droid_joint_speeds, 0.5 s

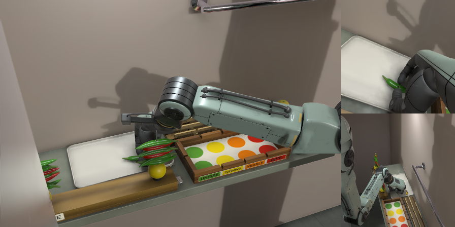R joints -18 2 95 -23 -74 68, 573 106 697, 6 22 -97, 72 -68 -11, 6, tips 23 39 129, 24 74 130, 8 53 89, -13 48 79. Torso joints 614. Camera 167 623 1296, 43 -70 -57, -85 -53 1

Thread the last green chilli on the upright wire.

[0.00, 0.00, -0.01, 0.00, 0.01, 0.00, 1.00, 0.000, 0.012, -0.002, 0.001, -0.010, -0.001, 0.000, 0.000, 0.000, 0.000, 0.000, 0.000, 0.000]
